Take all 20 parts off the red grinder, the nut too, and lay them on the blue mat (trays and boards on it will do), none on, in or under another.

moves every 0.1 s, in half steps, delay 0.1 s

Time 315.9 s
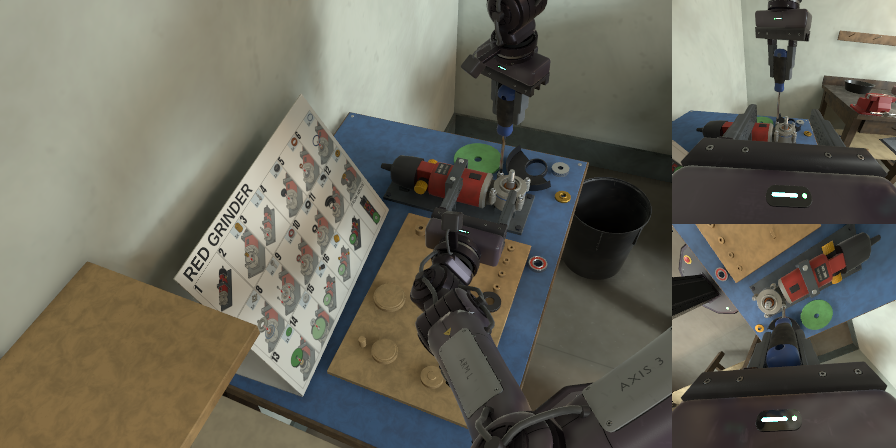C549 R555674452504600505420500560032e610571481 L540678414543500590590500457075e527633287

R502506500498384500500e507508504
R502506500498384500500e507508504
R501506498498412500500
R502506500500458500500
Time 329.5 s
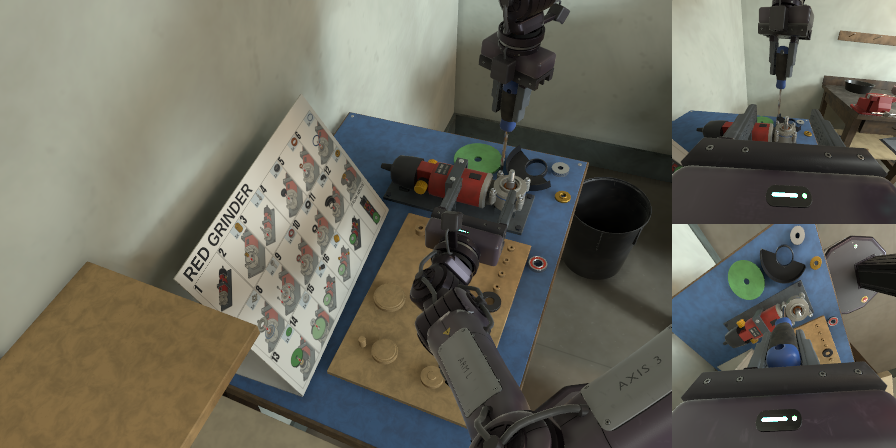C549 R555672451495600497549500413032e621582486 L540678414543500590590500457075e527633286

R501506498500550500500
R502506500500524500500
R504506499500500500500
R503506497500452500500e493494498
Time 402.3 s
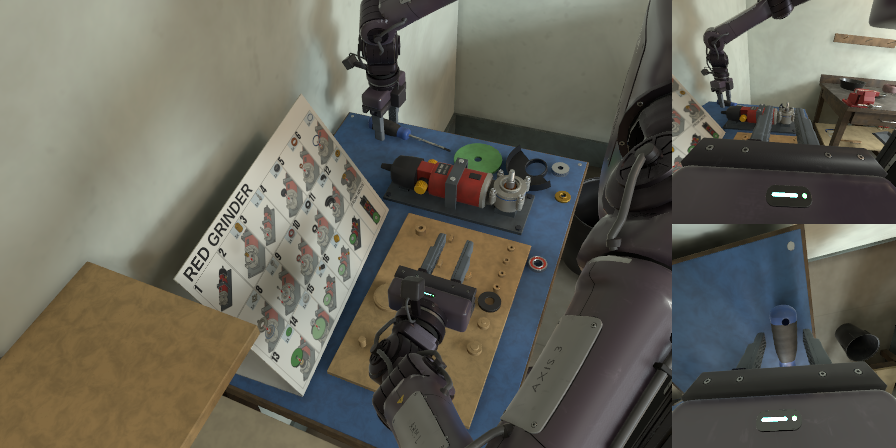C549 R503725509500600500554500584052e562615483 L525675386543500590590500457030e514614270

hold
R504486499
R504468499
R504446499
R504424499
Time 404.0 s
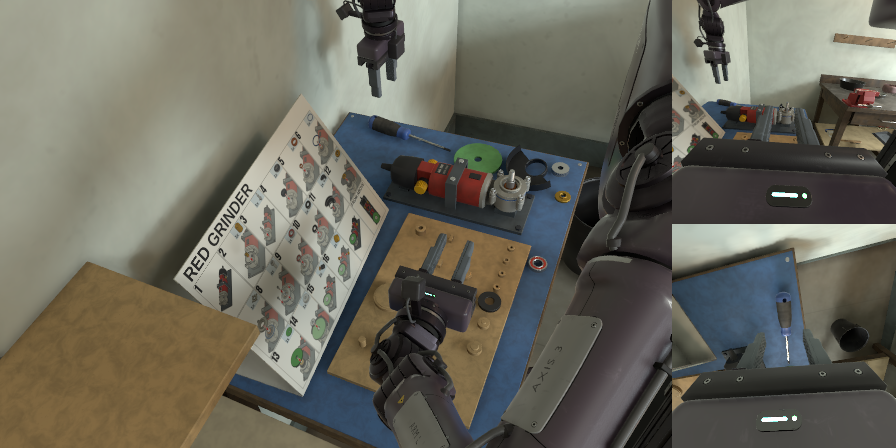C549 R505695508501600500554500584052e573597491 L526676385543500590590499457030e516614269

B456500500
B450500499
B452500499
B460500500
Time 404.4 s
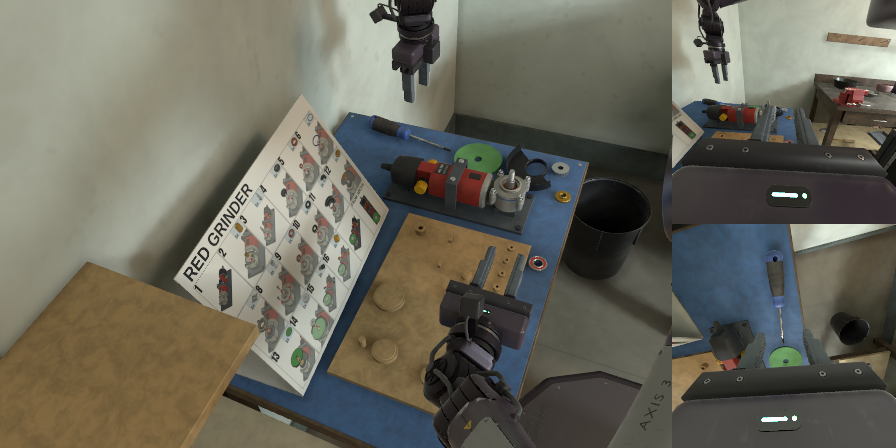C549 R526693499499600501555500584052e593597483 L547675375543500590590501457030e535614260

B475500500
hold
hold
hold
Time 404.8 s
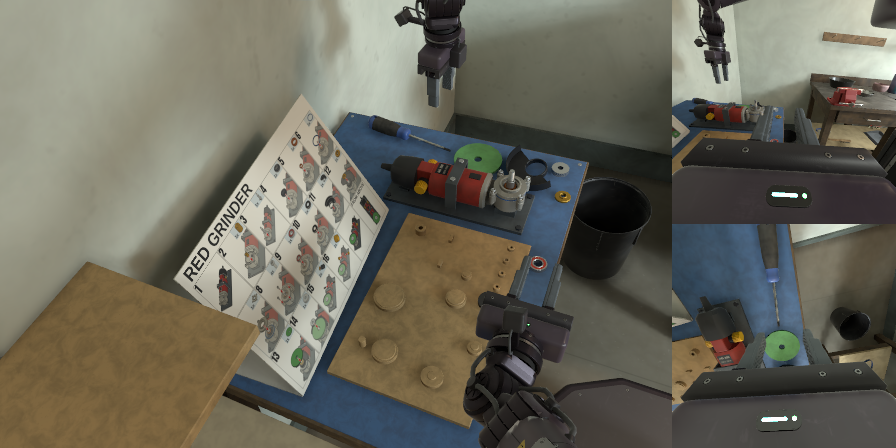C549 R530695496500600500555500584052e597597479 L551675373543500590590500457030e540615258

R504498501
hold
hold
hold
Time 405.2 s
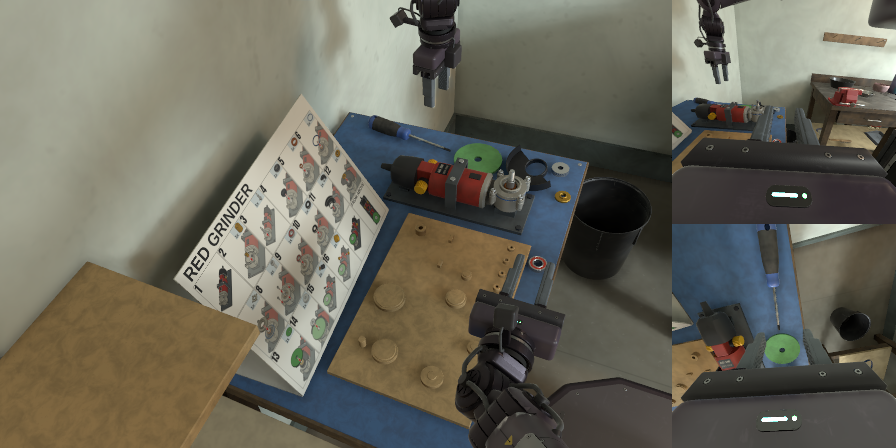C549 R531694497500600500555500584052e598597480 L552675373543500590590500457030e540614258

hold
hold
hold
R511496485500486500467 L489498497
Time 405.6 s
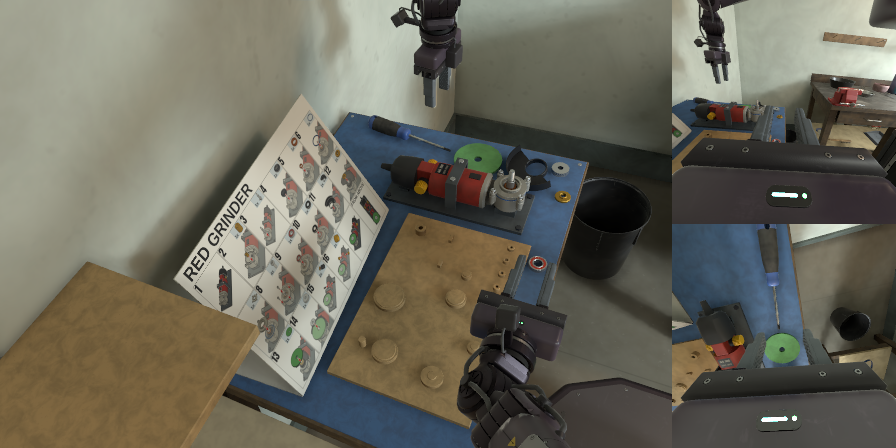C549 R530695497500600500555500584052e597597480 L551675374543500590590500457030e540614258

R521492468500468500500 L476496494
R530492449500450500500 L466494494
R537492433500432500500 L460494496
R542492419500418500500 L457496494
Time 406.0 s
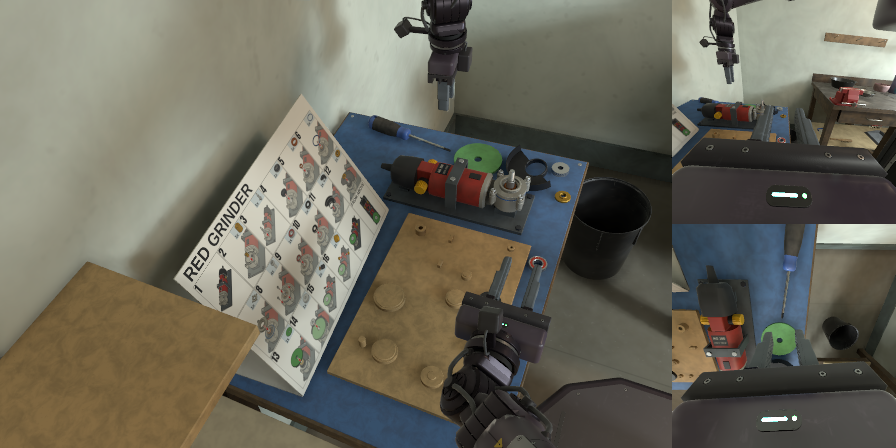C549 R536693486500600501520499598019e604594483 L543675373543500590590500457030e539614258

R545492408500406500500 L457496494
R550492405498402500500 L457496494
R552494404498402499500e511478503 L455496493
R552498402500400498500 L455494495
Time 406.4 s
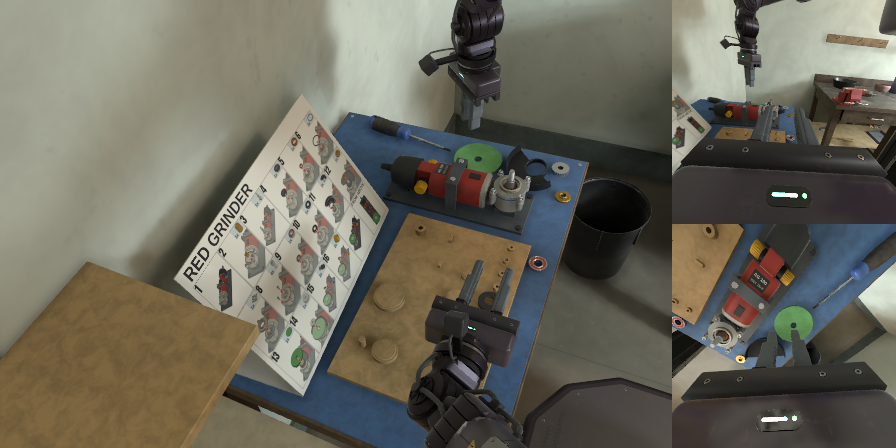C549 R546692466500600500450500586019e610589485 L533674371543500590590500457030e538614260

R548500403500400500500 L455494495
R550504405500402500500 L459498494
R551512407500404498500 L462496495
R544524415498414499500 L466494496
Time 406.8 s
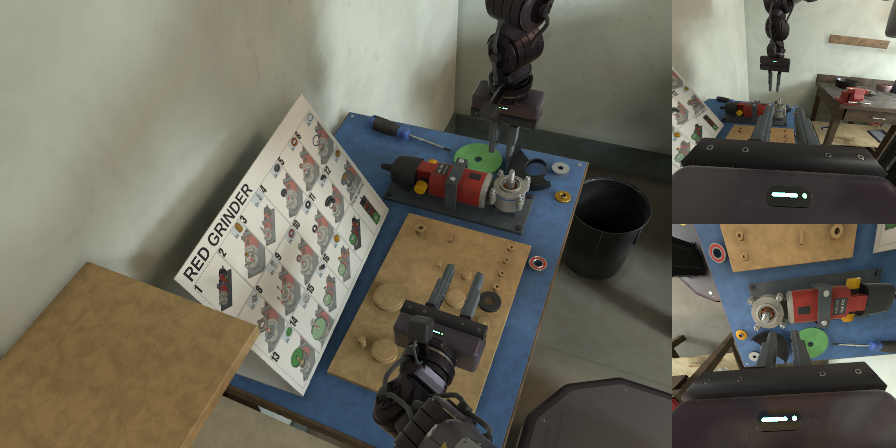C549 R556693445500600501404499528019e607588484 L524673370543500590590500457030e536615262

R536538431498430499500e461510483 L470496497
R523550461500458500500 L483498498
R509554487500486500500
R504544499
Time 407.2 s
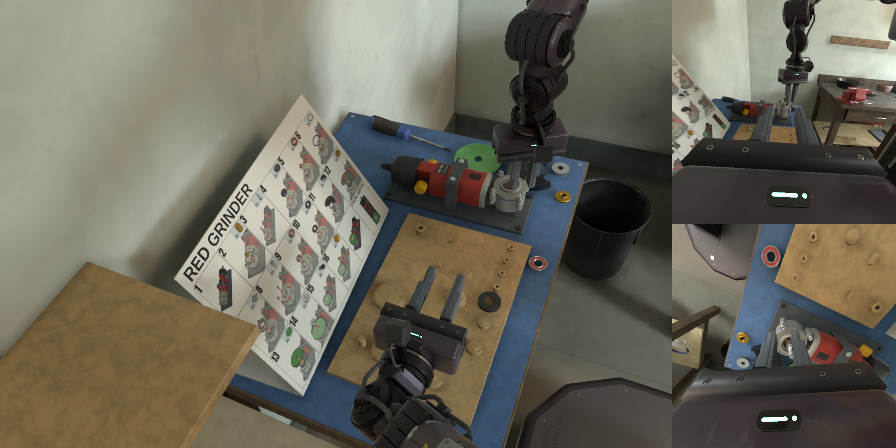C549 R561704435500600500400500494019e600592481 L519673369543500590590500457030e536615262

R503528503e496524501
R502512501e503518503
Re500506500
R502500500
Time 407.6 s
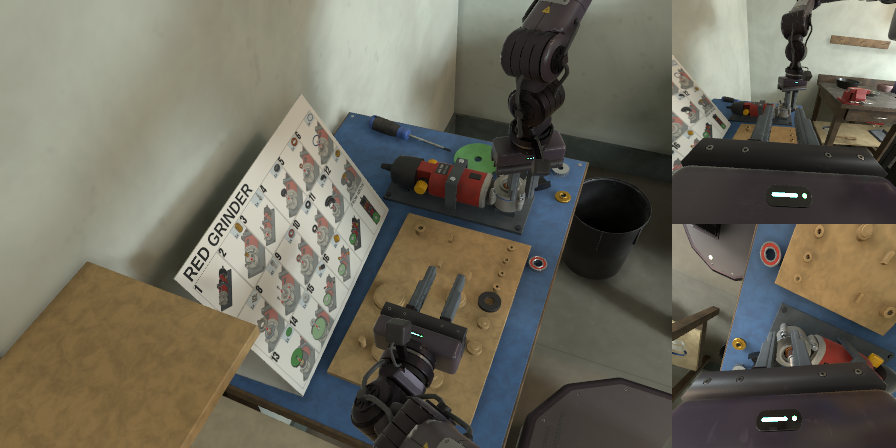C549 R561708435500600500400500494019e600595481 L519673369543500590590500457030e536615262

hold
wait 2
R502498501
L505498503
hold
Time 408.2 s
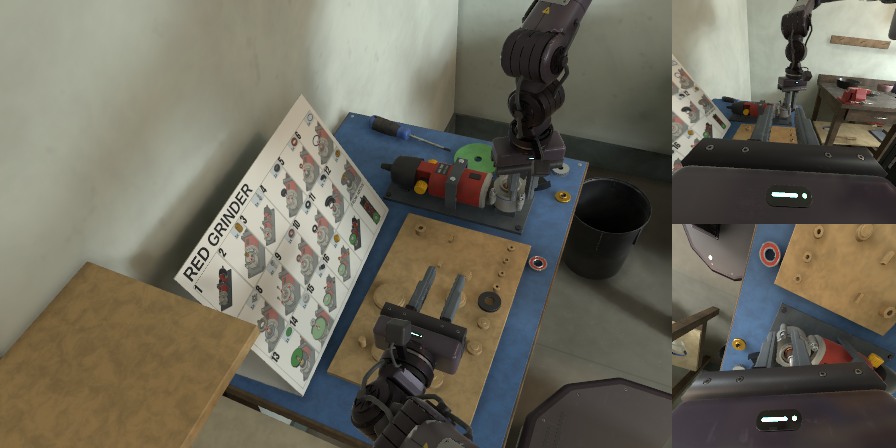C549 R561708435500600500400500494019e600595481 L519673369543500590590500457030e536615262

hold
R502500501
hold
R502500501500500500497
R502498501500500500496
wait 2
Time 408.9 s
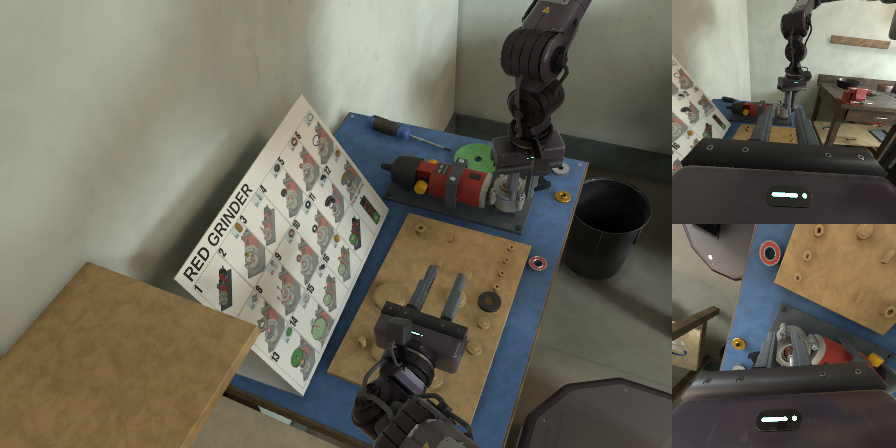C549 R561708435500600500400500494015e600595481 L519673370543500590590500457030e536615262

R504500499500500500497
hold
R502500500500500500497
hold
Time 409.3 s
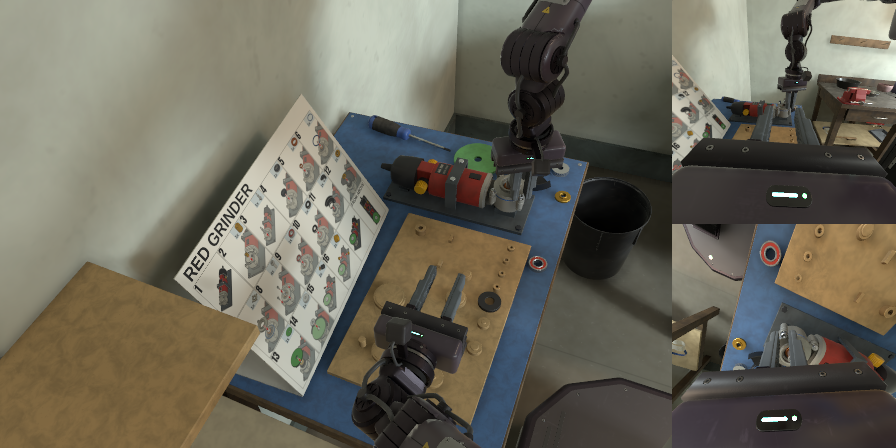C549 R561708435500600500400501494009e600595481 L519673370543500590590500457030e536615262

R502498501500500502497
hold
R502500500500486500500
R502500500500464500500
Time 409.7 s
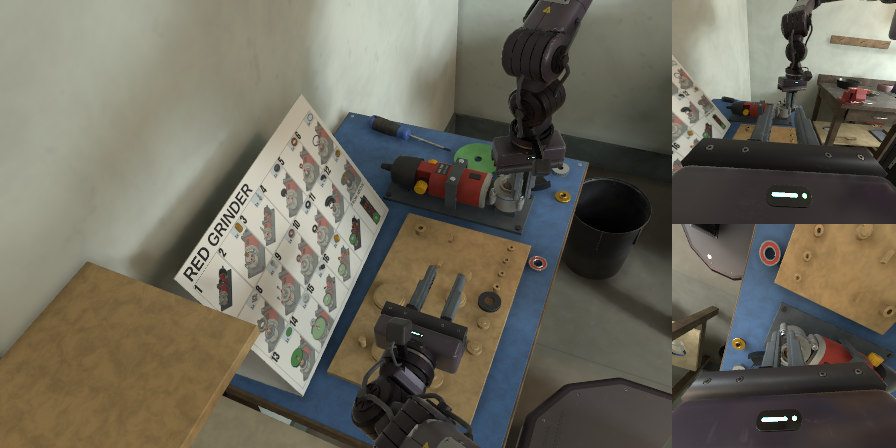C549 R561708435500600500400500490008e600595481 L519673370543500590590500457030e536615262

R500500500498446500500
R500500500500436500500
R500500500500440500500
R502500500500458500500
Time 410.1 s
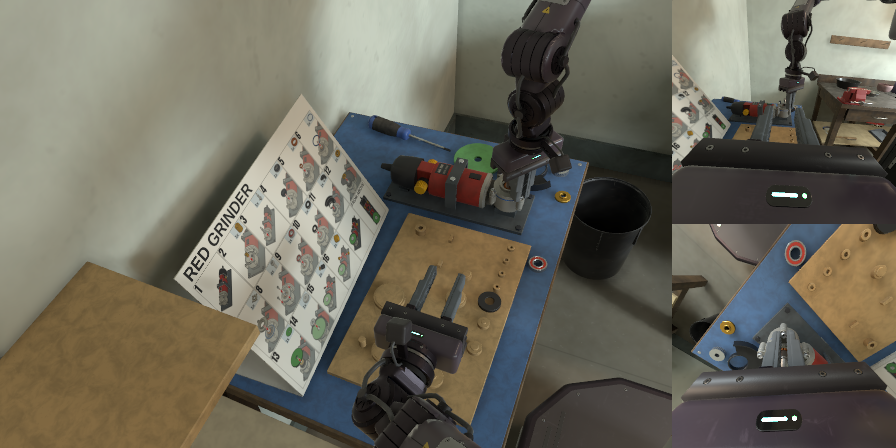C549 R561708435500600500414500449008e598593480 L519673370543500590590500457030e536615262

R502492501500476500500
R502482501500490500500
R500464498500500500500
R491444496498508499500
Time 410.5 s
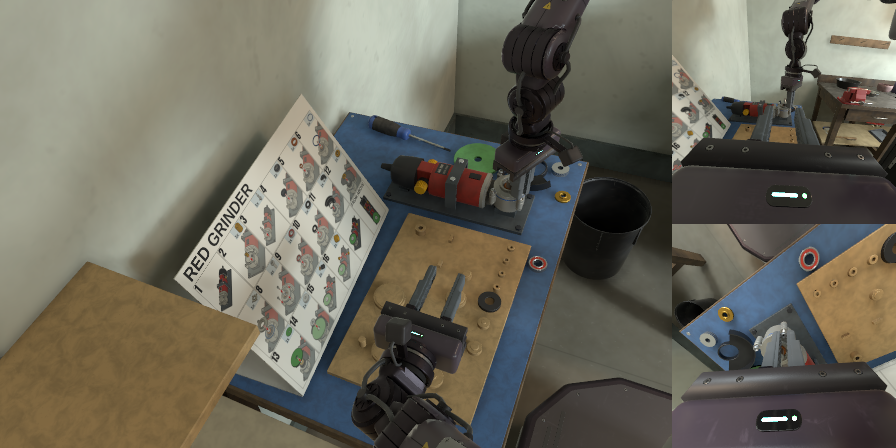C549 R560704435500600500420500440008e599590480 L519673370543500590590500457030e536615262

R466448486493526498500
R429472471488554495500
R401500459483574492500
R387520454482580494500
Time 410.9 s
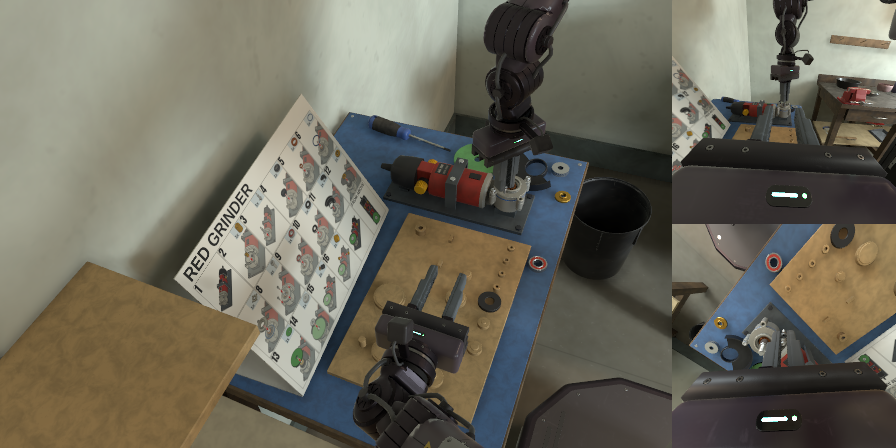C549 R546697429502600491404500473008e593590477 L520673370543500590590500457030e536615262

R387536454481580499500
R392546455482578502500
R408554463484568504500
R430560474487552505500
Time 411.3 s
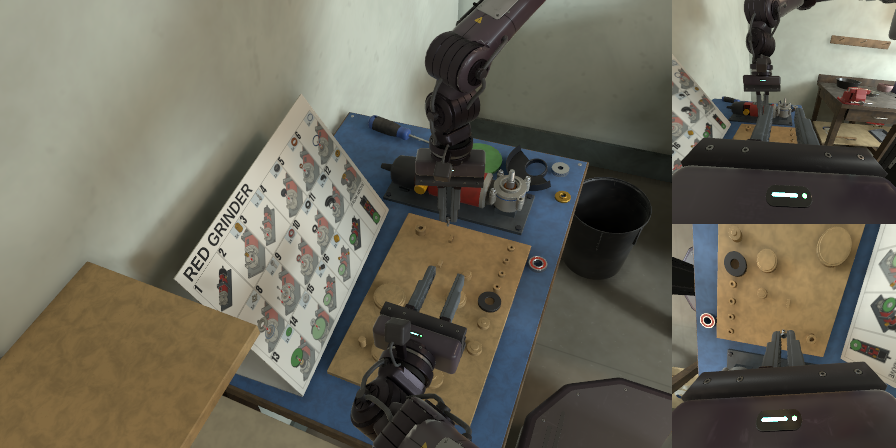C549 R522707420495598479404501529008e583604468 L519673370543500590590500457030e536615262

R457558486493532506500
R483548496497514505500 L502498501
R498536500
R505526503
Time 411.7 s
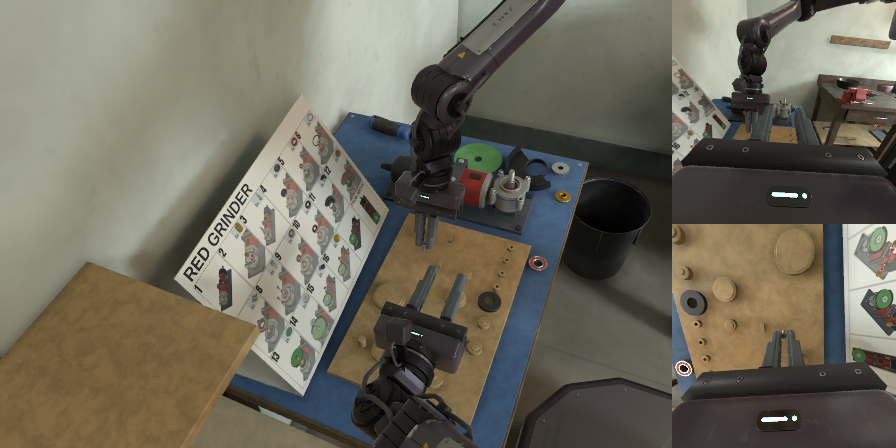C549 R516717418489597476410501544008e581611464 L519673370543500590590500457030e536615262

R506518507506498499500
R507512513513500495500
R507510513521500493500
R507516513528500489500
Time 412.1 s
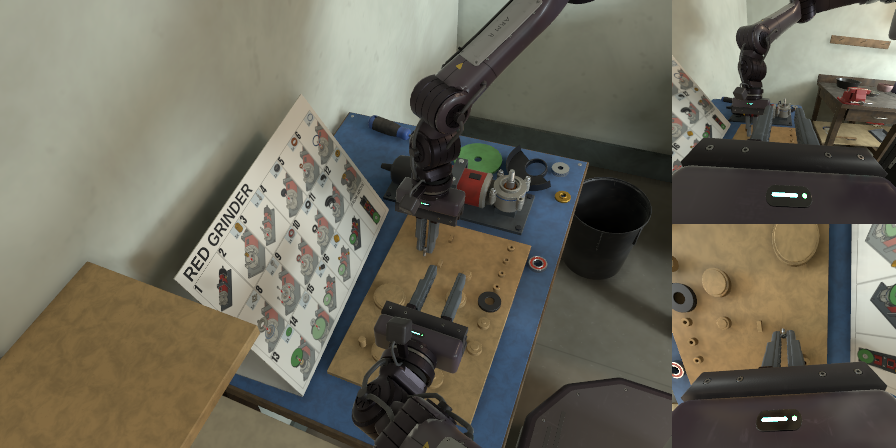C549 R517721419492599485410500543008e578612460 L519673370543500590590500457030e536615262

R506516509524500488500
hold
hold
hold
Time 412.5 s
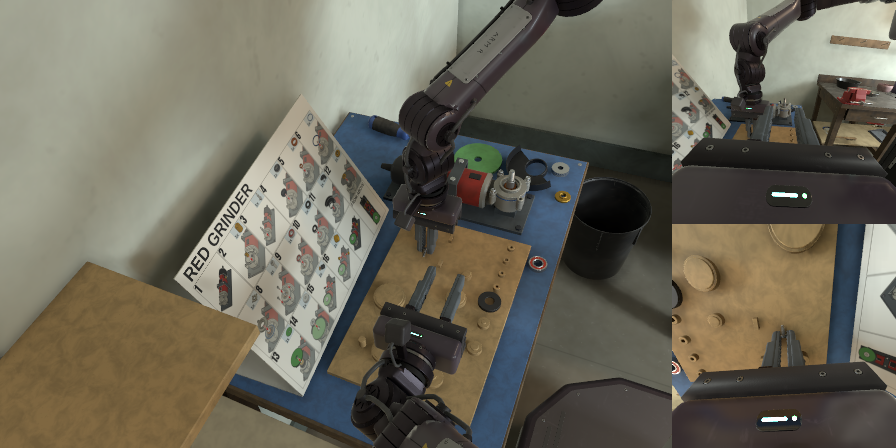C549 R517723420498600495410500543008e574613454 L519673370543500590590500457030e536615262

hold
R504500501502500500511
hold
hold
